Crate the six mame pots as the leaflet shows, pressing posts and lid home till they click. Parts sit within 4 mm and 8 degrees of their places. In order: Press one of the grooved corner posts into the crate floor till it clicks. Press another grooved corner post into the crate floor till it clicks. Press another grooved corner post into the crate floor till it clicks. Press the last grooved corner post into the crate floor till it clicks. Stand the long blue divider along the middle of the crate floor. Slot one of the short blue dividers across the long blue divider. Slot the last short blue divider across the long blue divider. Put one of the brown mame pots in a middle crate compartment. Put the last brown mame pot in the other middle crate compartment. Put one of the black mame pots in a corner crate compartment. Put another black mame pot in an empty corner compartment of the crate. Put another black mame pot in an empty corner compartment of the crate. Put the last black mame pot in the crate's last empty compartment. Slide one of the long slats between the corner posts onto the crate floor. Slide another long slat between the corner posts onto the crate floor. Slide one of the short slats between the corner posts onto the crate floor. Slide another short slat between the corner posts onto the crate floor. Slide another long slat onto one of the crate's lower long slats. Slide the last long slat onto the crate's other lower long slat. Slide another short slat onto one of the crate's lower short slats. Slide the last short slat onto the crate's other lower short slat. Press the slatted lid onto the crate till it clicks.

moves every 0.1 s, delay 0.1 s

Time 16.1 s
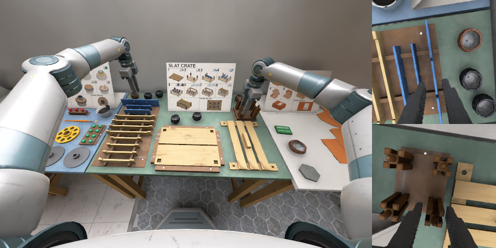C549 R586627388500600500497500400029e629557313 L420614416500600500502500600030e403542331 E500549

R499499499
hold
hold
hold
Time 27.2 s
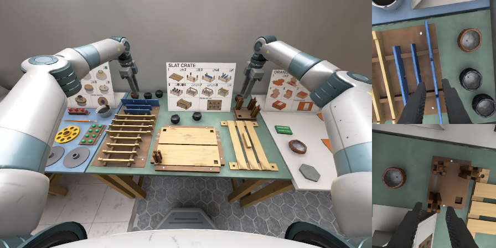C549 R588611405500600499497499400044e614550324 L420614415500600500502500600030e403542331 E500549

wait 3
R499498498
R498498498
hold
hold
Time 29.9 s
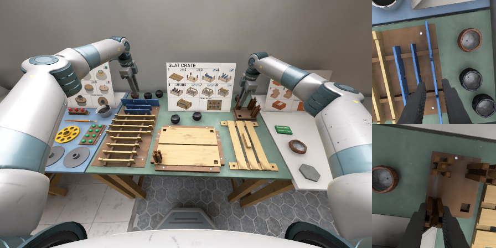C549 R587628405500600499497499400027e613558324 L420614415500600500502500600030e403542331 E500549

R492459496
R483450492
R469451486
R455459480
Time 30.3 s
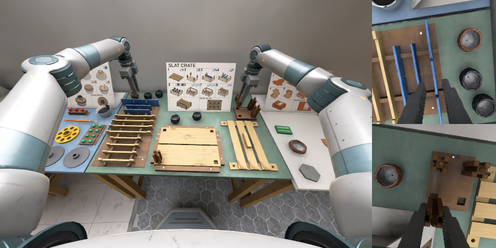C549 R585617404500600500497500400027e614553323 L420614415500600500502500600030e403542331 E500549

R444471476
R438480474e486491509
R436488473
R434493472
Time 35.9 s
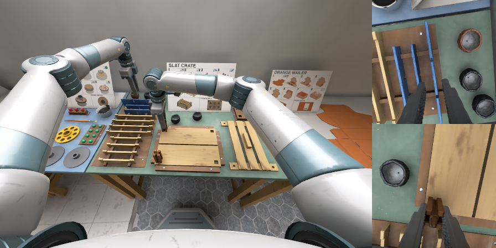C549 R470626357500600500497500400027e553560337 L421614415500600500502500600030e404542331 E500549

hold
hold
hold
R501493499
R501482499
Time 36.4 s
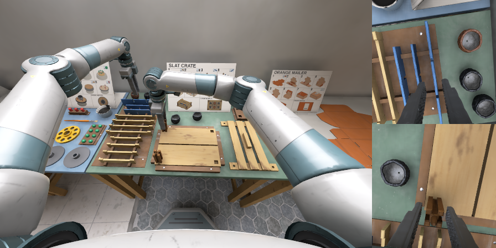C549 R470626358500600500497500400044e552560338 L421614416500600500502500600030e404542331 E500549

R502465499
R505450499
R515442502
R530444505
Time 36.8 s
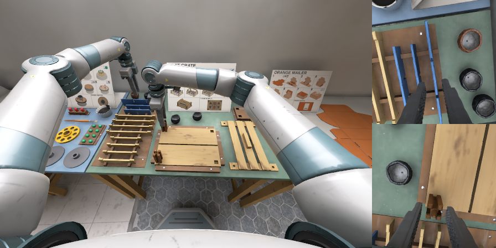C549 R470617358500600500497500400044e553555338 L421615415500600500502500600030e404542331 E500549

R547456509
R560473511
R568487513
R571495513
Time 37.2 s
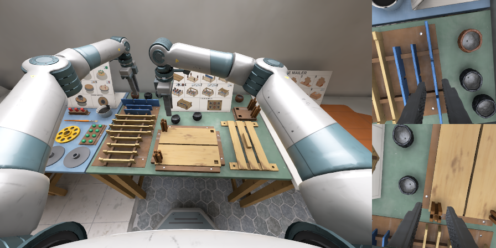C549 R482602360500600501497501400044e564546338 L421614416500600500502500600030e404542331 E500549

R572498513
R572499513
R573499514
R573499514
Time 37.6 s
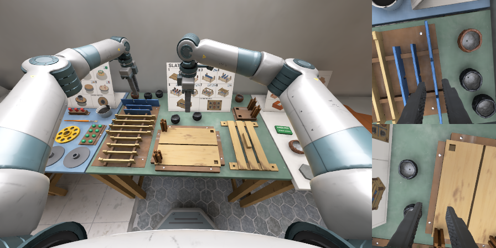C549 R505601365500600501497500400044e584546336 L420614415500600500502500600030e404542331 E500549

R573499514
R572499514
R572499514
R572499514
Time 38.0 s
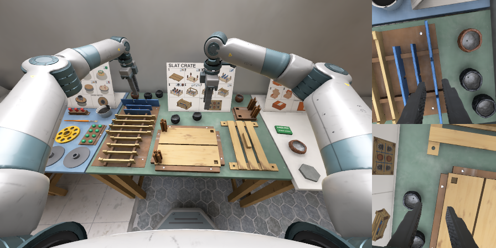C549 R528601370500600500497500400044e602547330 L420614415500600500502500600030e403542331 E500549

R572499514
R572499514
R572499514
R572499513
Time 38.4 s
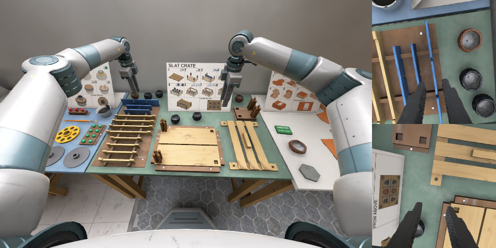C549 R552601375500600500497500400044e617548322 L420614416500600500502500600030e403542331 E500549

R572500513
R572500513
R572502514
R571505514
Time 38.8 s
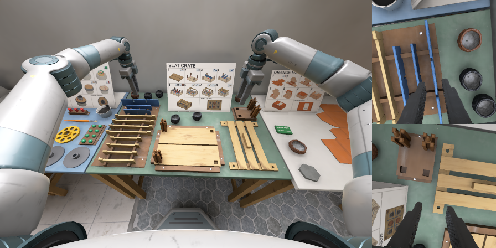C549 R575601380499600500497500400044e628548314 L420614416500600500502500600030e403542331 E500549

R568511513
R563517512
R551522510
R535523506
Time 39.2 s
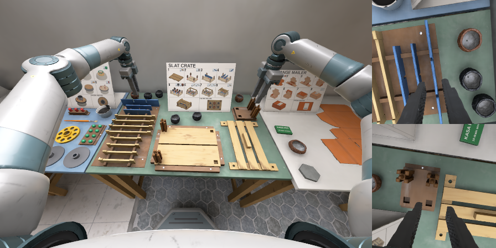C549 R597604385499600500497500400044e634549309 L420614416500600500502500600030e403542331 E500549

R518519503
hold
R502505499
hold
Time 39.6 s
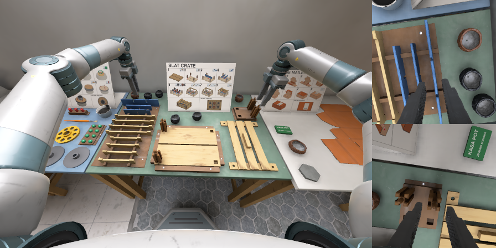C549 R606611387500600500497500400044e636552307 L420614416500600500502500600030e403542331 E500549

R500499499
hold
R499500499
R499508499
R499518499
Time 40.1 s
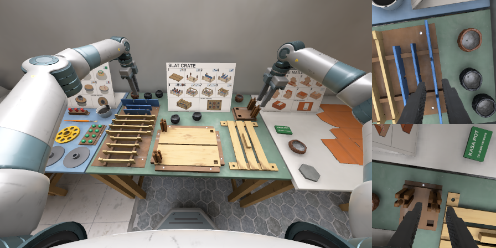C549 R607611387500600500497500400044e636552307 L420614416500600500502500600030e403542331 E500549

R499530499
R498537498
R498535498
R499528498
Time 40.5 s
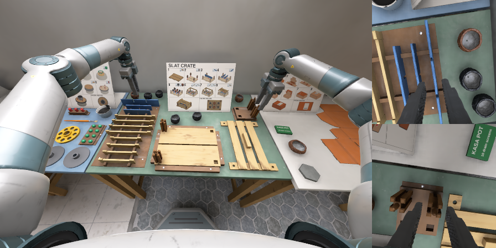C549 R606620387500600500497500400044e636556307 L420614416500600500502500600030e403542331 E500549

R499516499
hold
R499502499
hold
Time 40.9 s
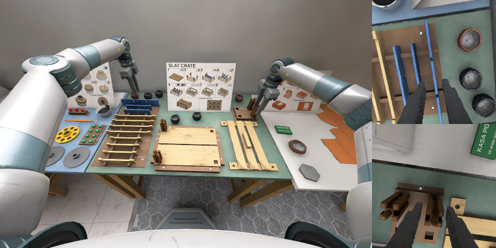C549 R606627387500600500497500400044e635559306 L420614416500600500502500600030e403542331 E500549

R499499499500500500460
R499498499500500500460
R499498499500500500472
hold
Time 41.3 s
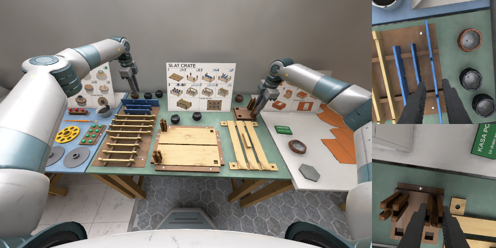C549 R606627387500600500497500400027e635559306 L420614416500600500502500600030e403542331 E500549

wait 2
R500488499
R499476498
R494461493
R487454485e503479499
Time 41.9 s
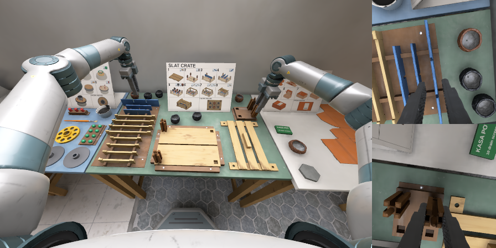C549 R606623387500600500497500400027e636558306 L420614416500600500502500600030e403542331 E500549

R475461472
R464474460
R457487452
R454494449
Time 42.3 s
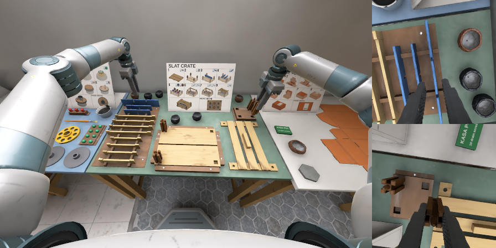C549 R598612378501600501497501400027e639553304 L420615416500600500502500600030e403543331 E500549

R452498447
R452499446
R451500446
R451499447
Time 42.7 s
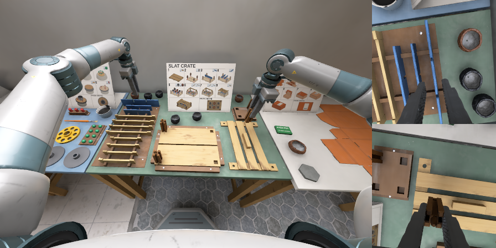C549 R583611362501600501497501400027e642553301 L420615416500600500502500600030e403543331 E500549

R451499447e493501508
R451499447e492499510
R451500447
R452500446
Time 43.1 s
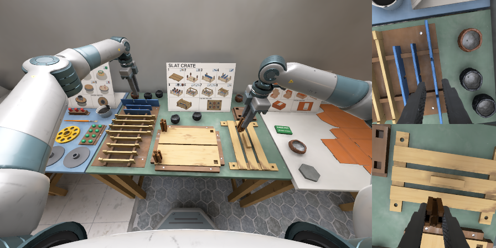C549 R568611345500600501497501400027e641553302 L420614416500600500502500600030e403542332 E500549

R452500446
R452500446
R452502447
R452505448
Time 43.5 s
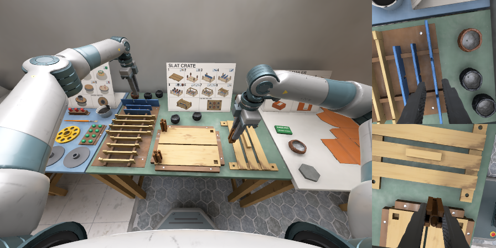C549 R552611328500600501497501400027e635554308 L420614416500600500502500600030e404542332 E500549

R455511451
R461516456
R472520468
R483520480
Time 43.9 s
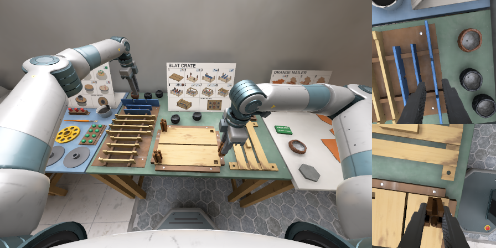C549 R539615313501600501497501400027e623556318 L420614416500600500502500600030e404542332 E500549

R492514490
R497507495
hold
hold
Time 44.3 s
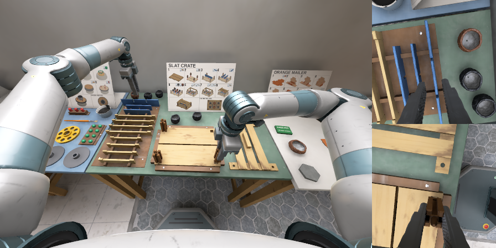C549 R536619310500600500497500400027e619561320 L420614416500600500502500600030e404542332 E500549

hold
R500500499
R500502500
R499504500e499500500
R499506500
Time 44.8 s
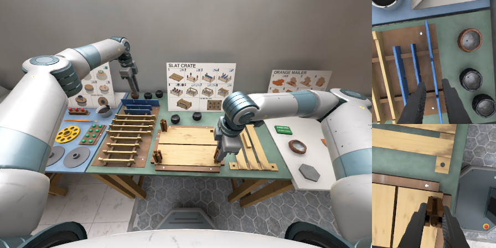C549 R536620310500600500497500400027e619561320 L420614416500600500502500600030e404542332 E500549

R499506499
R500507499
R500507499
R500507499
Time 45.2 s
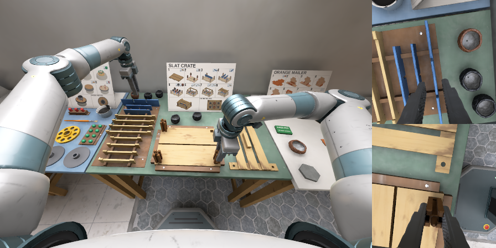C549 R535622310500600500497500400027e619562320 L420614416500600500502500600030e404542332 E500549

R500507499
R500509499
R500499499
hold
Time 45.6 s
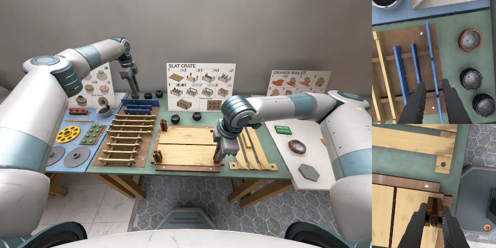C549 R535623311500600500497500400027e619563321 L420614416500600500502500600030e404543332 E500549

hold
hold
hold
hold
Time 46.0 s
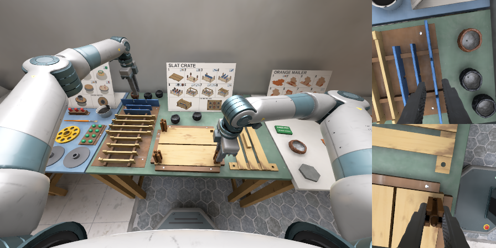C549 R535623310500600500497500400027e619563320 L420614416500600500502500600030e404542331 E500549

hold
R500498499
hold
R500498499
hold
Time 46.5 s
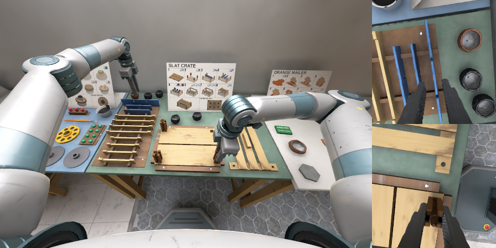C549 R535622310500600500497500400027e619563320 L420614416500600500502500600030e404542332 E500549

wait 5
R501493499
R501487499
R500487499
R500491499
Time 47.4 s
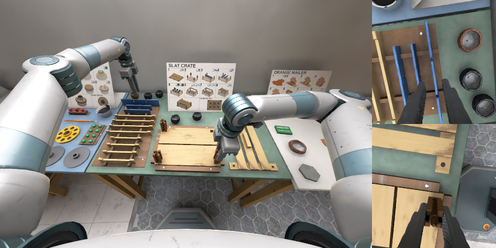C549 R536621310500600500497500400027e619561320 L420614416500600500502500600030e404542331 E500549

hold
hold
hold
R500500499
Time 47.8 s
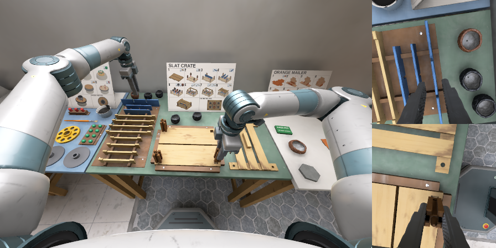C549 R536619310500600500497500400027e619560320 L420614416500600500502500600030e404542332 E500549

R500502499
R500504499
R500506499
R500507499
R500507499
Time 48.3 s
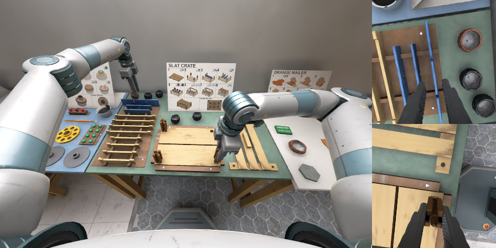C549 R536620310500600500497500400027e619561320 L420614416500600500502500600030e404542332 E500549

R500507499
R500507499
R500507499
R500507499
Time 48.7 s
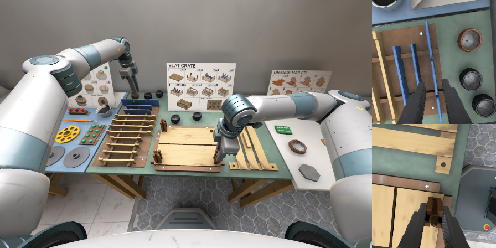C549 R536623310500600500497500400027e619563320 L420614416500600500502500600030e404542332 E500549

R500507499
R500507499
R500507499
R500507499
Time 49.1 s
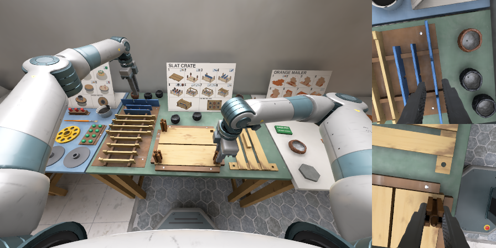C549 R536625310500600500497500400027e619565320 L420614416500600500502500600030e404542332 E500549

R500507499
R500509499
R500499499
hold
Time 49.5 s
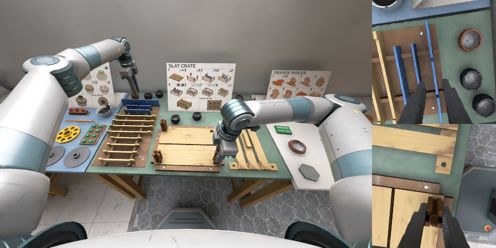C549 R536626310500600500497500400027e619566320 L420614416500600500502500600030e404543332 E500549

hold
hold
hold
hold
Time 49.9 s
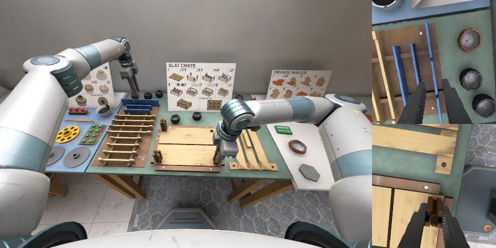C549 R536626310500600500497500400027e619566319 L420614416500600500502500600030e404542332 E500549

hold
R500497499
hold
hold
R500497499
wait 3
R500498499501500500517
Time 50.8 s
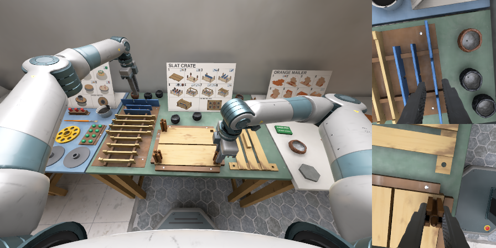C549 R536626310500600500497500400027e619565319 L420614416500600500502500600030e404542331 E500549

hold
hold
hold
R500494499
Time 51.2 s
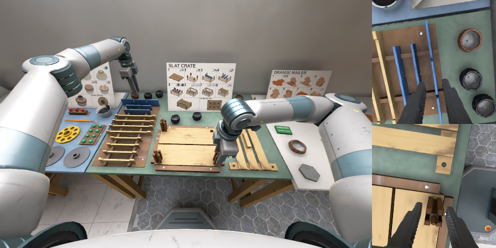C549 R536625310500600501497501400044e619565320 L420614416500600500502500600030e404542332 E500549

R500483499
R501468500
R502453502
R507444509
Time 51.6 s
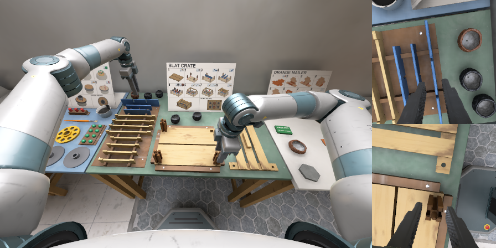C549 R536619310500600501497501400044e619562320 L420614416500600500502500600030e404542332 E500549

R514441518
R523448529
R531458539e529475479
R537470546e529485477
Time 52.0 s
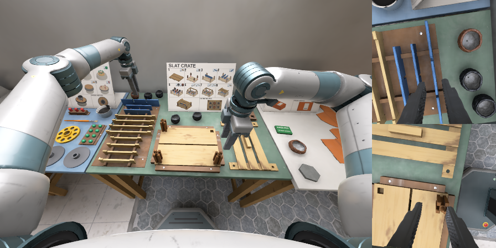C549 R541601317500600501497501400044e623550319 L420614416500600500502500600030e404542332 E500549

R541481551e527492477
R542489554500500500500
R543495555
R543498555
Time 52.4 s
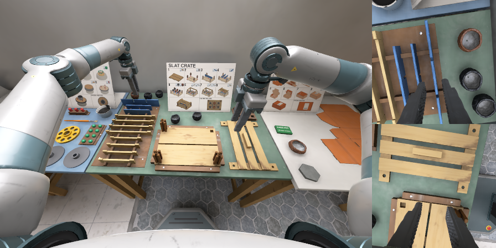C549 R553595334500600500497500400044e632546311 L420614416500600500502500600030e404542332 E500549

R544500555
R544500555
R543500556
R543500556
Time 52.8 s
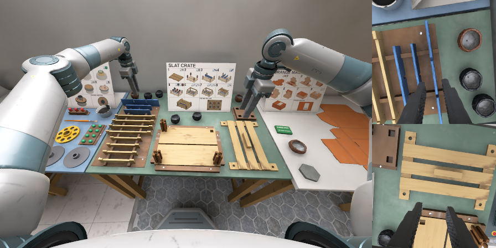C549 R567595352499600499497499400044e636547307 L420614416500600500502500600030e403542331 E500549

R543501556
R543503555
R543504555
R543506555
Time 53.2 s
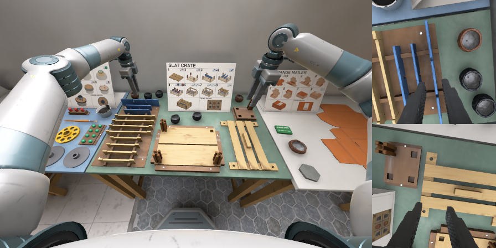C549 R581595370499600499497499400044e636547307 L420614416500600500502500600030e403542331 E500549

R542508555
R542511555
R541515554
R538521551
